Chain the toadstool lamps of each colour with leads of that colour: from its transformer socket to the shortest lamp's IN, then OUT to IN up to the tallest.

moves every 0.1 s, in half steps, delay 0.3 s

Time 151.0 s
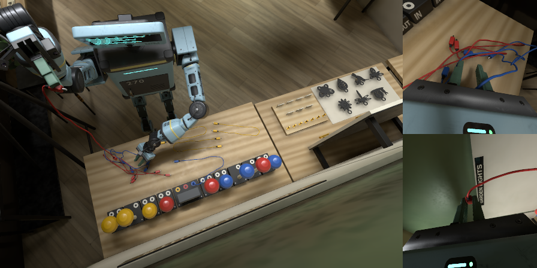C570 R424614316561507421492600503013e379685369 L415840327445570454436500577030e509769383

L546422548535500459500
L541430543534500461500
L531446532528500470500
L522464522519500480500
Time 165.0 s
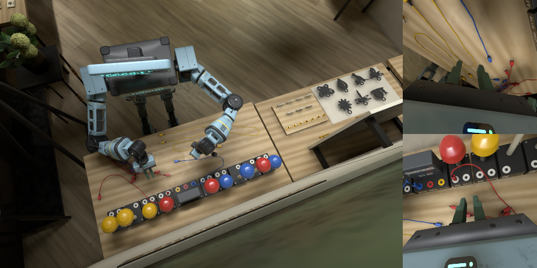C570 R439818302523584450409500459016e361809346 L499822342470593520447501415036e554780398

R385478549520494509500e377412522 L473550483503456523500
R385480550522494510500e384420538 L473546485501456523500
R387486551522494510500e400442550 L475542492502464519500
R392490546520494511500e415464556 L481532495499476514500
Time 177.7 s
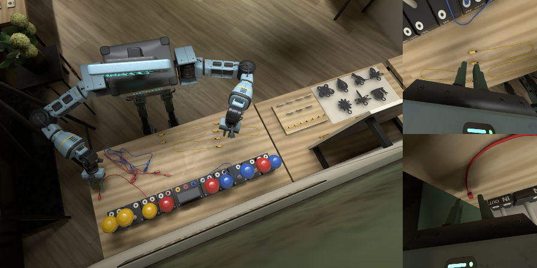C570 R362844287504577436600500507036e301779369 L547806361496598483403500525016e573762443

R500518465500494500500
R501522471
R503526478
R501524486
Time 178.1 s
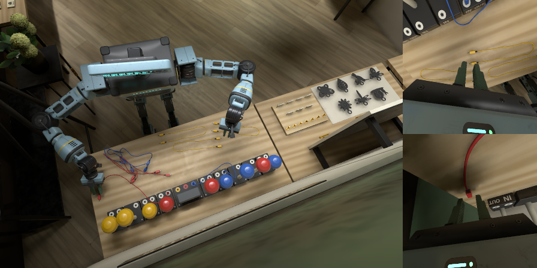C570 R362846279508577436599500512028e304780366 L547806361496598483403500525016e573762443

R500518492
R499512496
R500508498
R500504500
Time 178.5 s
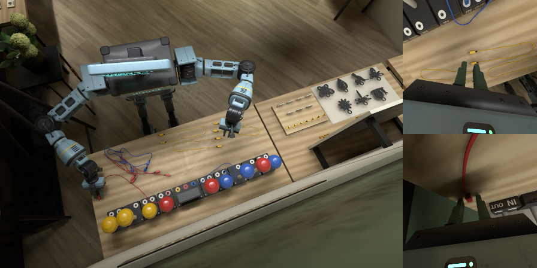C570 R363851275508577436599500513028e307782363 L547806361496598483403500525016e573762443

hold
hold
R500502500
R500500500500500500472
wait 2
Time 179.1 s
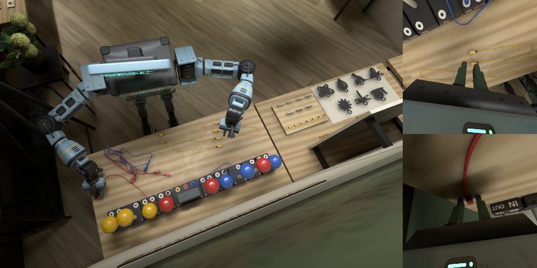C570 R362852274508576436599500513028e307783362 L547806361496598483403500525016e573762443

hold
R502498500
R502488500502500500500
R502474500504506499500
R502454500510520500500
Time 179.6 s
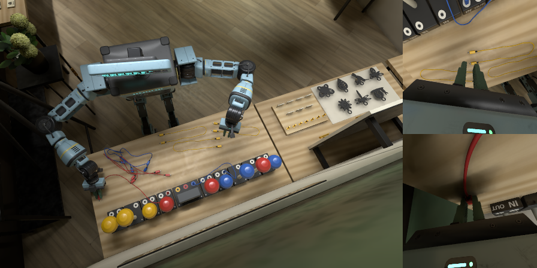C570 R362852274508576436599500513013e307783362 L547806361496598483403500525016e573762443

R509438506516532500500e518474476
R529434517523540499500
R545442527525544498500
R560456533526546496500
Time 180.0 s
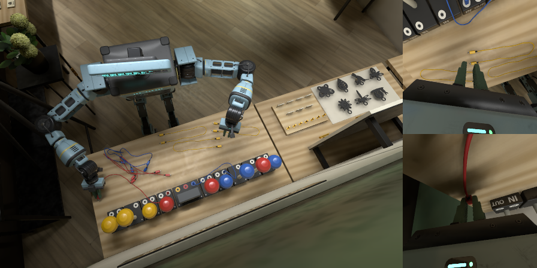C570 R362847274504579439600500506013e308781361 L547806361496598483403500525016e573762443

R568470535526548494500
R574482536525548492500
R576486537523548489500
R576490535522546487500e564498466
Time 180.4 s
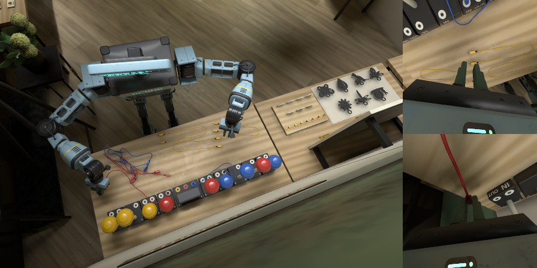C570 R372834280488589455596499474014e317777352 L547806361496598483403500525016e573762443

R578492533520546484500e560498471
R576494533519546482500
R578496533517546479500
R577498531515546479500
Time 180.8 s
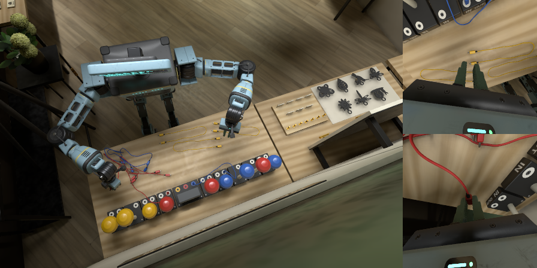C570 R388830288483596477580500441013e332777343 L547806361496599483403500525016e573762443

R577498531513546479500
R581496530512546476500
R581498530510546476500
R579500529508548475500e521516497
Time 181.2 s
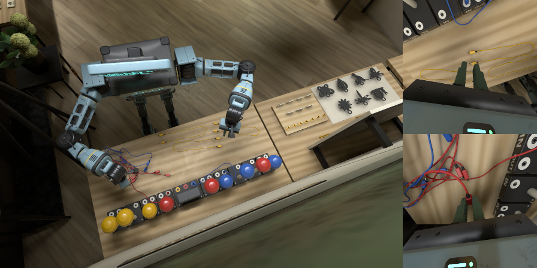C570 R405829295492600495555500416013e343779339 L547806361496598483403500525016e573762443

R580500527504548474500e515516499
R580498526502546474500
R583498524500546473500
R583500524498546473500
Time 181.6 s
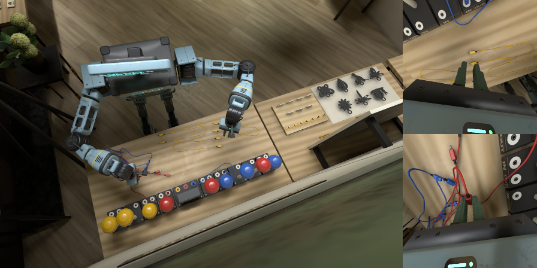C570 R423829302510599503521500402013e350783338 L547806361496598483403500525016e573762443

R579500521496546474500
R582500520493546476500
R583500516492548475500
R584500510489548477500e545520503
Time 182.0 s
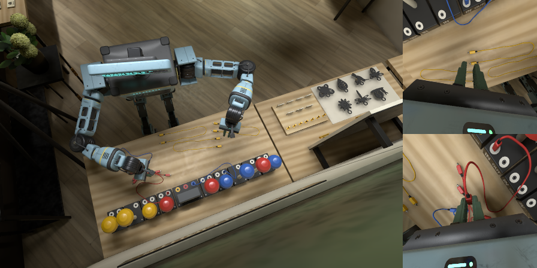C570 R441829308529595496486500401013e354788338 L547806361496598483403500525016e573762443

R585500506487548476500e555520503
R585502498485546478500
R581506489484546480500
R576508475482548481500
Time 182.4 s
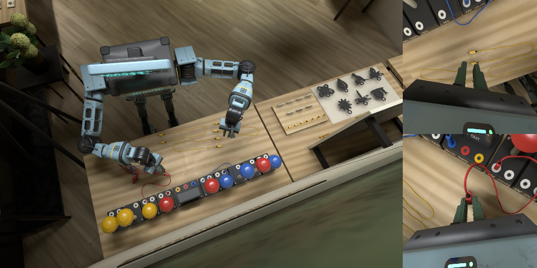C570 R460829311541588477452500412013e362794339 L547806361496598483403500525016e573762443

R571514463481548485500
R560522449480546487500
R546528439480540489500e574508524
R530526443483528492500e557500520
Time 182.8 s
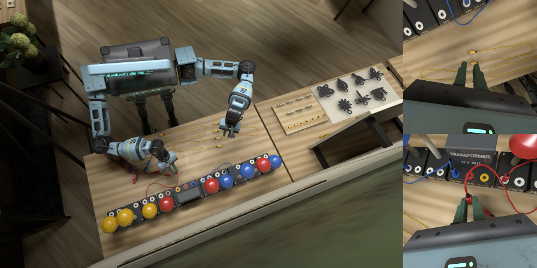C570 R478830309541577452424500435013e378799341 L547806361496598483403500525016e573762443

R518520451491518496500
R508516465496510499500
R504512476
R501506488
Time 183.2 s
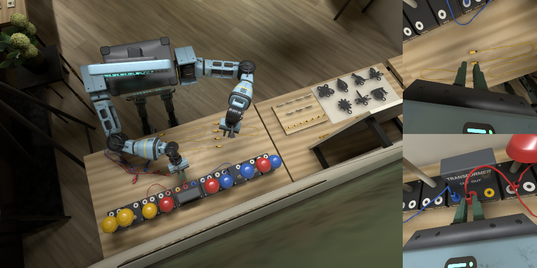C570 R489835298531566432409501460013e395801347 L547806361496598483403500525016e573762443

R499502494
hold
hold
hold
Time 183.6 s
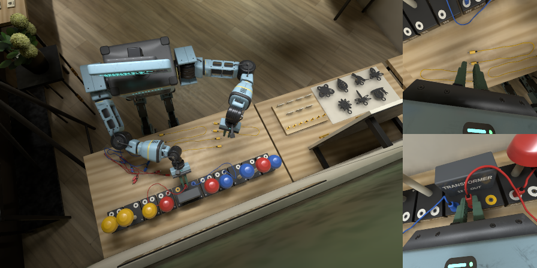C570 R491837293528565429407500464013e400801349 L547806361496598483403500525016e573762443

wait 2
R500504498498500500500
R499506496496500499500
R499508498
R500510500
R500512500
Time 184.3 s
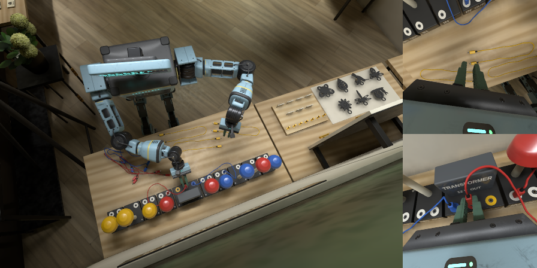C570 R491837292528564429407500464013e400801349 L547806361496598483403500525016e573762443

R500512500
R500516502502500500500
R497522503
R497522503503500503500
